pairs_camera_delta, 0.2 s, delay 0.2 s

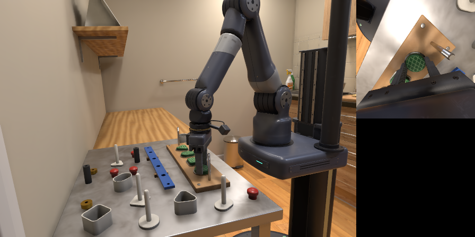R 79 160 723, 6 98 20, -35 21 -91, 48. Base. Camera 342, -6 -98 -20

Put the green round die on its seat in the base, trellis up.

position x=+1 y=+1 z=+1 grip=+11 | base forward=+0 left=+0 turn_left=+0.0
